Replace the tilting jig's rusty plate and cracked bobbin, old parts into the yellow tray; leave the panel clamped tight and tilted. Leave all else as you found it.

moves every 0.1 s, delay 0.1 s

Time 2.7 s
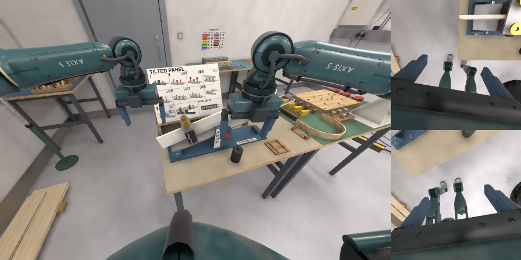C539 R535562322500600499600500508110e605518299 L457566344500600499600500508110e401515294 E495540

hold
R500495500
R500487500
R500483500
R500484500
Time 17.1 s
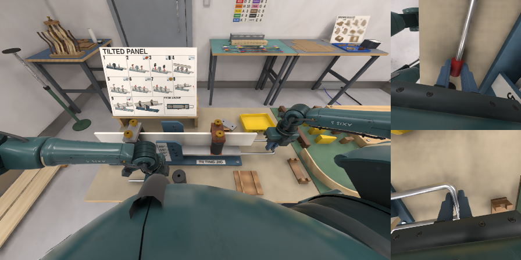C548 R587628338500600501600500500012e626538283 L467634302505600500501500600021e396550284 E485549

L500502500
hold
R500496501500501500500 L500500501
hold
hold
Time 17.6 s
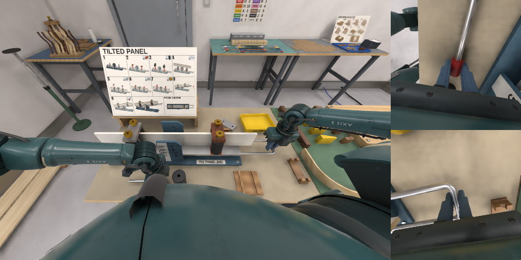C548 R587627337500600501600500501012e626538282 L467634302505600500501500600021e396550284 E485549

hold
R500495500
hold
hold
hold
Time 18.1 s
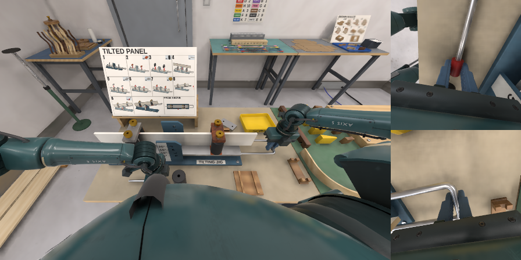C548 R587627337500600501600500501012e626538282 L467634302505600500501500600021e396550284 E485549

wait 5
R500500500500500500530 L500500500500500500521
hold
hold
hold
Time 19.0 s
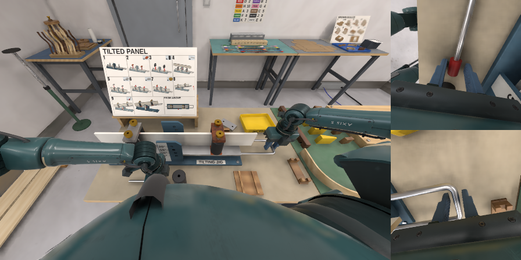C548 R587627338499600501600501501034e626538282 L467634302505600500501500600042e396550284 E485549

hold
R500500498
R500495499499501500500 L500497500
R500485500499502499500 L500493500
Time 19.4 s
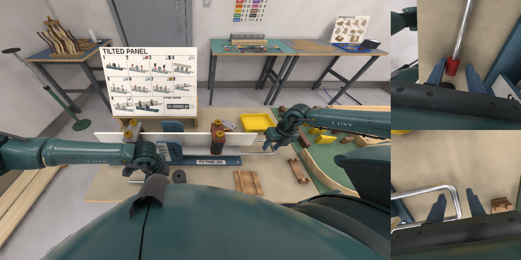C548 R587627337499600501600501500042e626537282 L467634302505600500501500600042e396550284 E485549

R497474500499510499500 L500486500
R492466500500527500500 L500479499500501500500
R487464499500542501500 L499475500500505500500
R484466498500551501500 L496473503500511501500
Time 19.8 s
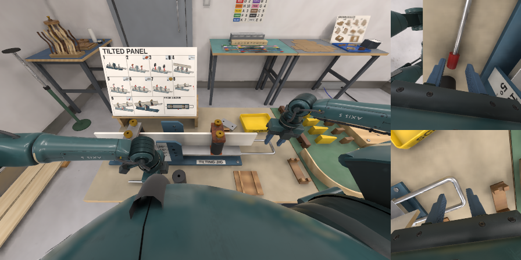C548 R584613337500600501593500464042e627536280 L466626302505600500504500600042e395545284 E485549

R483470497499554500500 L494473506500518501500
R481472498499556501500 L491473508500524501500
R479475498500555501500 L489473510500527501500
R477477497500555501500 L489473511500528501500
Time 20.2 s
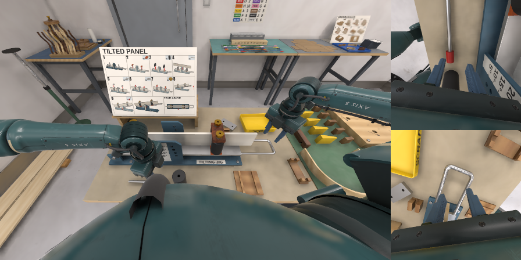C548 R576601336500600500537500407042e626535281 L463614305504600499536500593042e392537283 E485549

R475480497500556501500 L488474512500529501500
R473483497499555501500 L488474512500529501500
R471486497499555501500e491497520 L487474512500528501500e498491496
R469489497500555500500e489496523 L487475512500528501500e495484494
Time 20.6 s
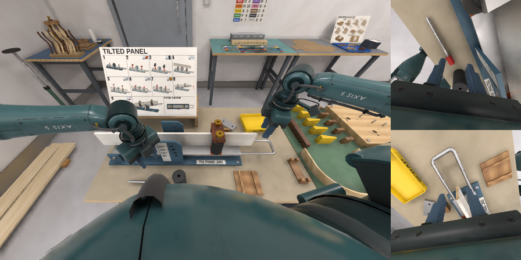C548 R564593335500600500456500410042e623535288 L457602311502600498572500569042e390531280 E485549

R467491497500555500500e487497524 L486477512500529501503e497482495
R467492496499555501500e485498524 L486477514501530501500e496486494
R466492496500556501503 L484478516501530500500
R466493496500556501500 L483481517500530500500
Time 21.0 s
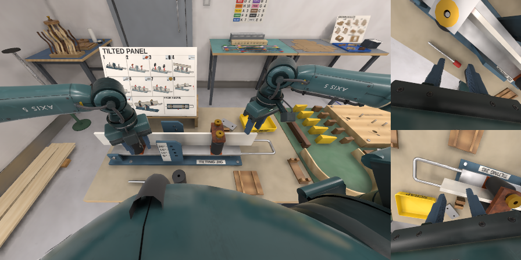C548 R550589334500600500404500471045e616533299 L451592317501600499595500531045e387524278 E485549

R466494496500556501500 L482485518501531501500
R466496496499555501500 L481488518501530501500
R466497497499555501500e476497524 L481491518501528501500
R466499497500555501500e475496523 L483494517501525500500
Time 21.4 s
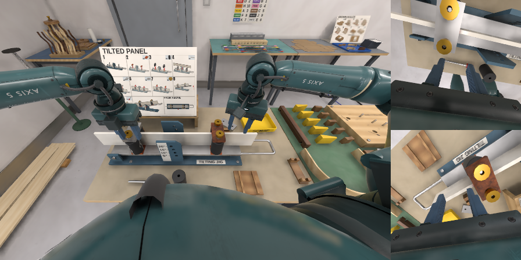C548 R535587332500600500415500552045e607533310 L443586325500600499599500487045e386523276 E485549

R469500497500551500500e475498521 L486497514500520500500
R473501497499544500500e479498517 L489499511500515500500
R481501498500531501500e485500511 L493500507500509500500
R491501499500515501500e492501505 L497499503501504501500
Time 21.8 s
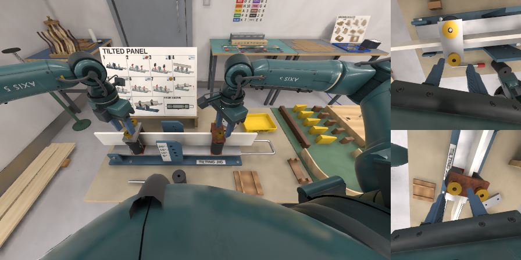C548 R523587331500600500463500593045e597532318 L438586330501600499593499464045e386524275 E485549

hold
R501500500500500500500 L500501500500500500500
L500501500
hold
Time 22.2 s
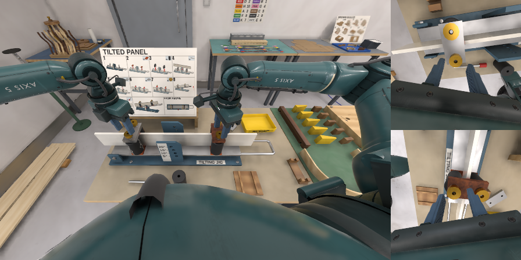C548 R523588331500600500466500594045e597533318 L438586330500600500593500463045e386524276 E485549

R500502499500502500500 L500503500500498500500
R500507497500507500500 L500512501500492500500
R500512497500509500500 L500518501500490500500
R500512498500506500500 L500518501500494500500
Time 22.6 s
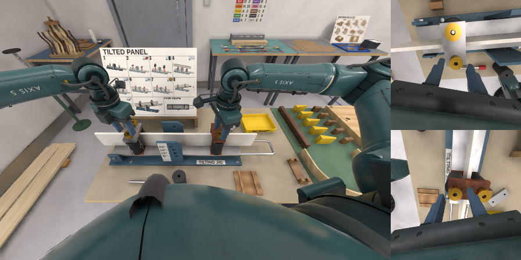C548 R523591330500600500474500596045e597534318 L438591330500600500596500472045e386526276 E485549

R500509499 L500513500
R500504500 L500506500
hold
hold
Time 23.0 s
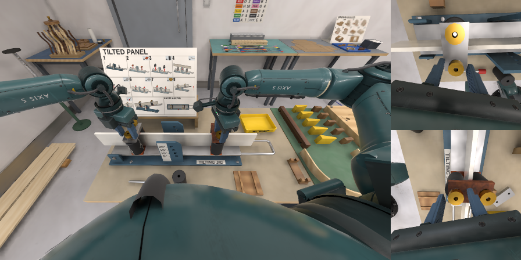C548 R523593330500600500475500597045e597535318 L438594330500600500596500474045e386528276 E485549

R500500500500500500473 L500500500500500500473
hold
hold
hold
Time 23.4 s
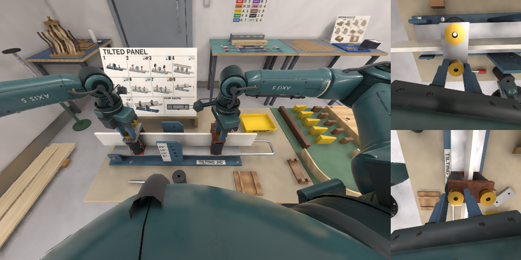C548 R523593330500600500476500597029e597535318 L438594330500600500596500474029e386528276 E485549

L500500500
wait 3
R500500500500475500500 L500500500500475500500
R500500500500450500500 L500500500500450500500
R500500500500441500500 L500500500500441499500e501495500
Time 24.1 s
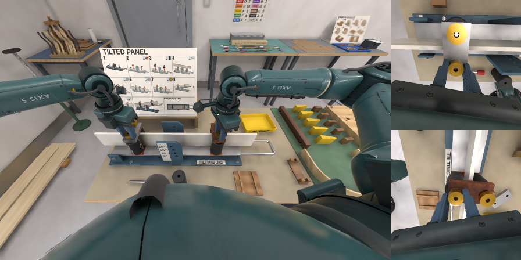C548 R523593330500600500452500588028e597536318 L438594330500600500600500498028e386528277 E485549

R500500500501440499500e500496501 L500500500501440499500
R500500500501440499500 L500500500501440499500
R500500500501441500500 L501500500501441499500
R501500500500441500500 L501500500501441499500
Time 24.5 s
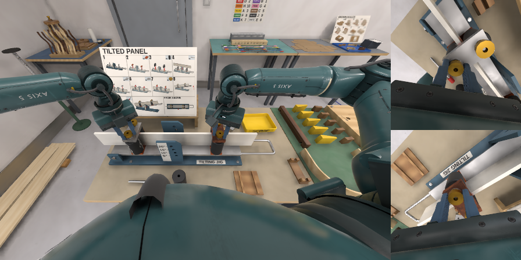C548 R523593330500600500401500517028e597534318 L438594330500600500563500577028e386525277 E485549

R501500500501440499500 L501500501501441499500
R501500500501441500500e500498500 L501500501501441499500
R501500500500440499500 L501500501501440499500
R501500500501441499500 L501500501501441499500e500495499
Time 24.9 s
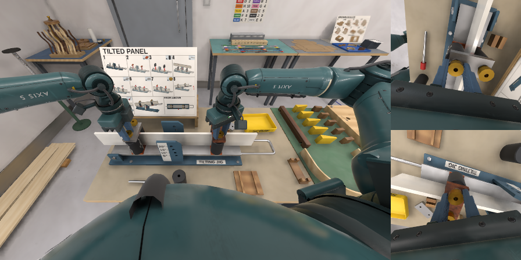C548 R523593330500600500425500434028e597534318 L438594330499600499480501598028e387525277 E485549

R501500500501440499500 L501500501501440499500
R501500500501441499500e500497500 L501500501502441500500
R501500500501441499500 L501500501502440500500
R501500500501441499500 L501500501501441500500
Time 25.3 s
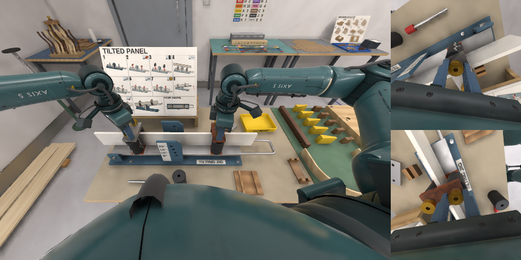C548 R523593330500600499505499400028e597534318 L438594330500600499411500545028e387524277 E485549

R501500500501440499500 L501500501501440500500
R501500500501441500500 L500500502501441500500e501495500
R501500500501441500500 L500500502501441500500
R501500500501441500500e500497500 L500500501501441500500
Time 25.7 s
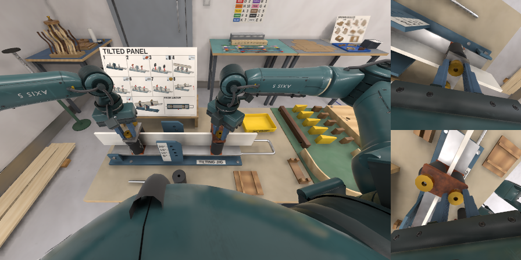C548 R523593330500600499581500441028e597534318 L438594330500600499409499459028e387522277 E485549

R501500501501440500500 L500500501501440500500
R501500501501440500500 L500500501501440500500
R501500501501440500500 L500500501501440500500e501495499
R501500501501440500500e502497499 L500500501501440500500
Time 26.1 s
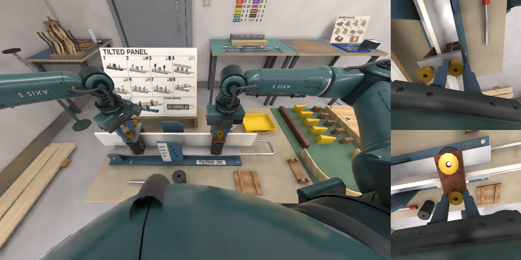C548 R523593330500600499596500527028e597535318 L438594330500600499476499403028e388521277 E485549

R501500501501445500510 L500500501501444500510
R501500501501465500509 L500500501501465500509
R500500500 L500500501501488500500
hold
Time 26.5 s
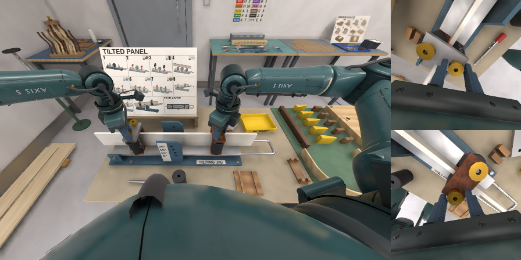C548 R523593330500600500561500579037e597533318 L438594330500600500539500408037e388519277 E485549

R499500500500504500500 L500500500500504500500
R500500500500525500500 L500500500500525500500
R500500500500547500500 L500500500500548500500
R500500500500557500500 L500500499500557500500
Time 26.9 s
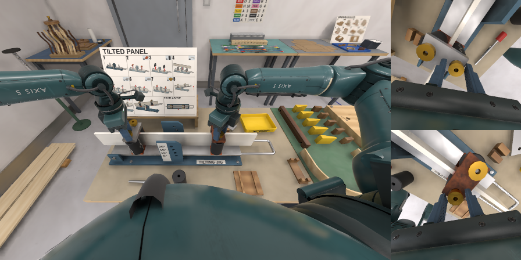C548 R523593330500600500579500561037e597534318 L438594330500600500515500401037e388520277 E485549

R500500500500560501500e501499500 L500500499500559501500
R500500500500560501500 L500500500500560501500
R500500500499560501500 L500500500500560500500
R500500500499559501500e500499500 L500501500500560500500e499503499
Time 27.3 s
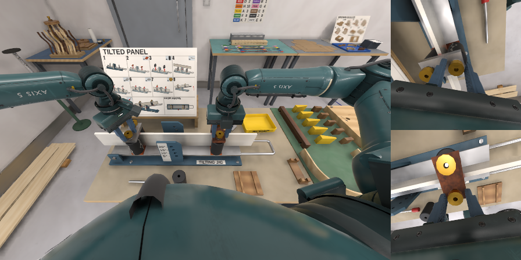C548 R523593330500600500597500477037e597535318 L438594330500600500432500426037e387523277 E485549

R500500500500559500500 L500500500500560501500
R500500500500560500500 L500499500500559501500
R500500500500560501500 L500500500500559500500
R500500500499559501500e500499500 L499501500500559500500e500500500
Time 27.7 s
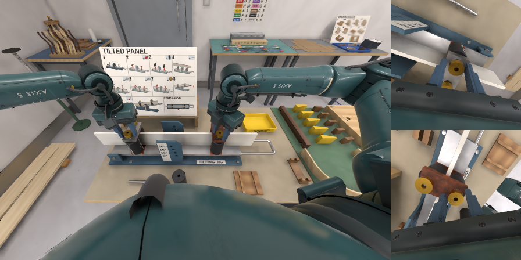C548 R523592330500600500542500409037e597534318 L438593330500600500400500507037e387524277 E485549

R500500499499559500500 L500500500500559501500
R500500500500559500500 L500499500500559501500
R500500500500559501500 L500500500500560500500
R500500500500559501500e500500501 L500500500500560500500
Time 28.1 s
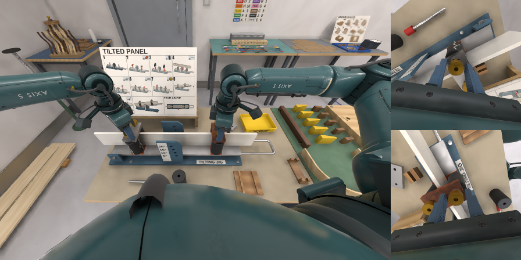C548 R523592330500600500456500410037e597534318 L438593330500600500443500582037e386525276 E485549

R500500500499559500500 L500500500500559501500
R500500500499559500500 L500500500500559501500
R500500500500560500500e500499501 L500500501500560500500
R500500500500560500500 L500500500499560500500
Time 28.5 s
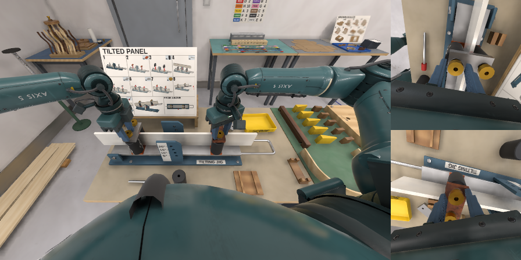C548 R523592330500600500402500478037e597534318 L438593330500600501530499596037e386526276 E485549

R500500500500559501500 L500501500499559501500e501500501
R500501500500560501500 L500501500500559501500
R500500500499559500500e499500501 L500499500500558501500
R500499500499559500500 L500500500500559500500
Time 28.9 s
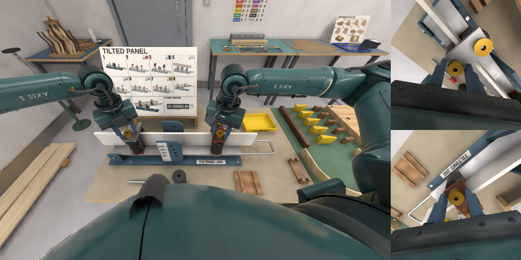C548 R523592330500600500422500563037e597535318 L438593330500600500593500537037e386527276 E485549

R500500500500555500481 L500500500500556500481
R500501500500534500500 L500500500500534500500
R500500500500512500500 L500500500500512500500
hold
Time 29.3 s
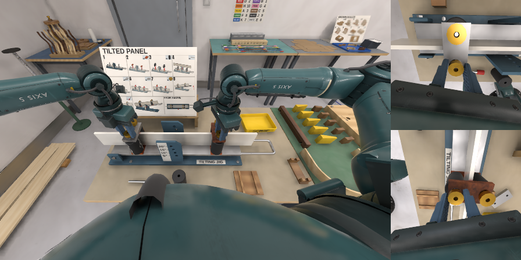C548 R523592330500600500475500597029e597535318 L438593330501600500597499474029e386528276 E485549

R500500500500496500500 L500500500500496500500
R500499500500475500500e501497501 L500500500500474500500e501497501
R500499500500452500500 L500500500500452500500
R500499500500442500500 L500500500500442500500
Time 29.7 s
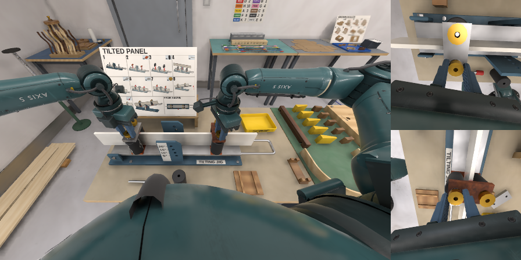C548 R523593330500600500452500587029e597535318 L438593330500600500600500500028e386527276 E485549

R500499500500441500500e500497501 L500500500500441499500e501495500
R500499499501440499500 L500500500500440499500
R500499499501441499500 L501500500500441499500
R500499499500441499500 L501500500501441499500
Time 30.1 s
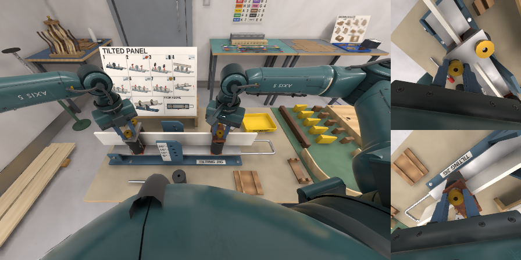C548 R523592330500600501401500517029e597534318 L438593330500600500563500578028e386525276 E485549

R501500499500441499500 L501500500501441499500
R501500499500441499500e500498501 L501500501501441499500
R501500499500440499500 L501500501501440499500
R501500499500440499500 L501500501501441499500e501494500
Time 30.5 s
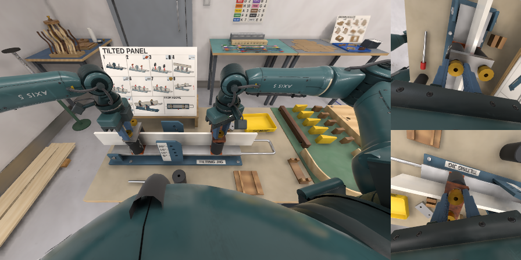C548 R523592330500600500425500434029e597534318 L438593330499600499479501598028e387525277 E485549

R501500500501440499500 L501500501501441499500
R501500500501441499500 L501500501501441499500
R501500500501441499500e500498501 L501500501501440500500
R501500500501441499500 L501500502501440500500
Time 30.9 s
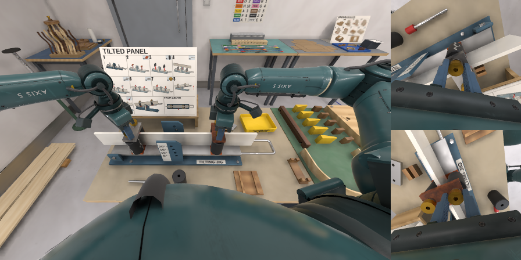C548 R523592330500600500505500400028e597534318 L438593330500600499411500545028e387523277 E485549

R501500500501440500500 L501500502502441500500
R501500500501440500500e501499500 L500500502501440500500
R501500500501440500500 L500500502501440500500
R501500501501440500500 L500500502501440500500e502493500
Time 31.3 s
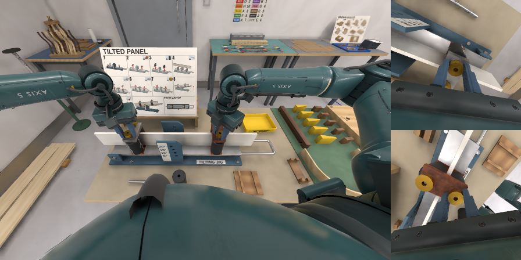C548 R523593330500600500581500441028e597534318 L438593330500600499409500459028e387523277 E485549

R501500501500440500500e502499499 L500500502501440500500
R501500501500440500500 L500500501501440500500
R501500501501441499500 L500500501501440500500
R501500501501442499500 L500500501501441500500
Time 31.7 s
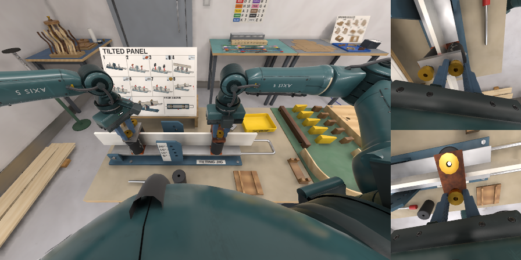C548 R523592330500600499596500527028e597534318 L438593330500600499476499403028e388520277 E485549

R501500501501445500510e501497499 L500500501501445500510
R500500501501465500509 L500500501501466500509
L500500501501488500500
R500500500500498499500
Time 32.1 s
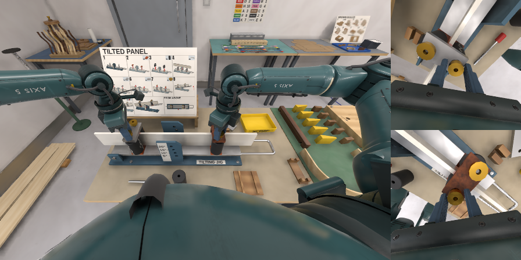C548 R523592330499600500561500579037e597533318 L438593330500600500539500408037e388519277 E485549

hold
hold
R500500500500525500500 L500500500500525500500
R500500500500550501500 L500500500500550500500
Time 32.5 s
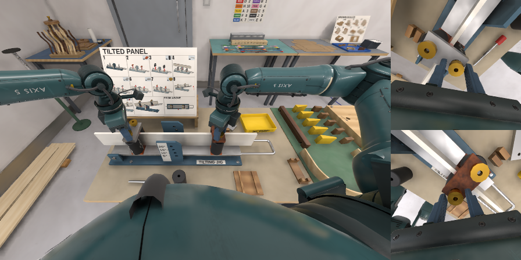C548 R523592330500600500564500577037e597533318 L438593330500600500535500406037e388520277 E485549

R500500500500559501500 L500500500500558501500
R500500500500560500500e500498500 L500500499500559501500e500501500
R500500500499559500500 L500501500500559500500
R500500500499560501500 L500500500500560500500
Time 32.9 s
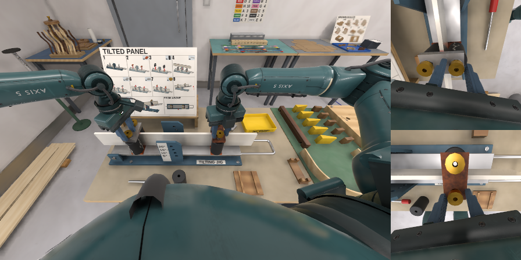C548 R523592330500600500600500500037e597533318 L438593330500600500451500413037e387521277 E485549

R500500500500560501500 L499500500500560501500
R500500500500559500500e500500501 L500500500500560501500
R500500500500559500500 L500500500500559500500
R500500500500559501500 L500500500500559500500
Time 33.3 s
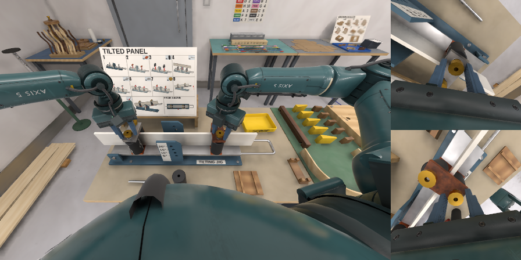C548 R523592330500600500562500421037e597534318 L438593330500600500401500485037e387523277 E485549

R500500499499559501500e501499500 L500500500500559501500
R500500499499559500500 L500500500500559501500
R500500500500560500500 L500500500500560501500
R500500500500560500500 L500501500500559500500e500502500
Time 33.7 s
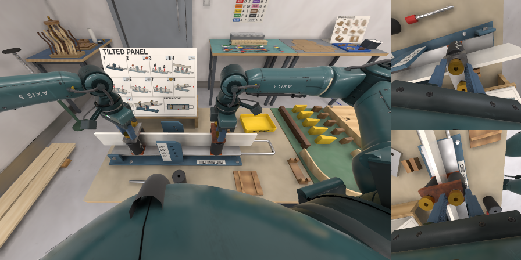C548 R523593330500600500478500403037e597535318 L438594330500600500426500568037e386525277 E485549

R500500500500560501500e501499500 L500500500500559500500
R500500500500559501500 L500499500500559501500
R500500500499559500500 L500500500500560501500
R500500500499559500500 L500501500500560500500
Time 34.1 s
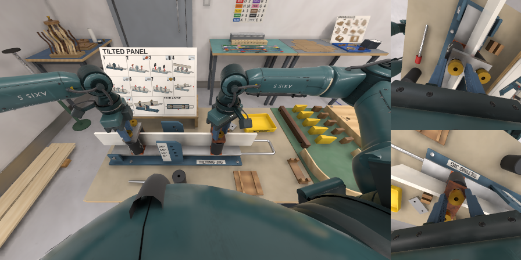C548 R523592330500600500410500457037e597535318 L438593330500600500507500600037e386526277 E485549

R500500500500559500500e500499501 L500500500499559500500
R500500500500559500500 L500500500499559501500e501500501
R500500500500560501500 L500500500500560501500
R500500500500560501500 L500500500500560501500
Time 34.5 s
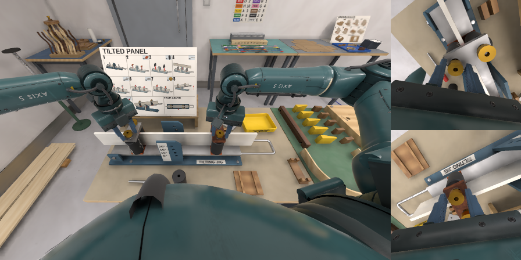C548 R523592330500600500410500544037e597534318 L438593330500600500582500557037e386527276 E485549

R500500500499559500500e500499501 L500500500500559500500
R500500500499555500481 L500500500500555500481
R500500500500535500500 L500500500500534500500
L500500500500512500500
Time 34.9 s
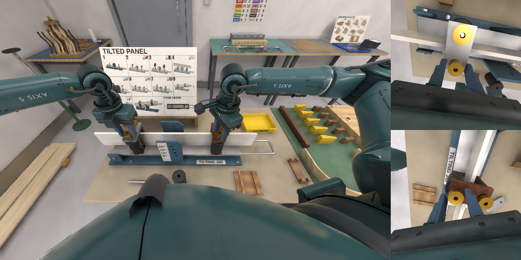C548 R523592330500600500471500596029e597534318 L438593330500600500598500478030e386528276 E485549

hold
R500500500500496500500 L500500500500496500500
R500500500500475500500 L500500500500475500500e501494500
R500500500500453500500 L500500500500453500500
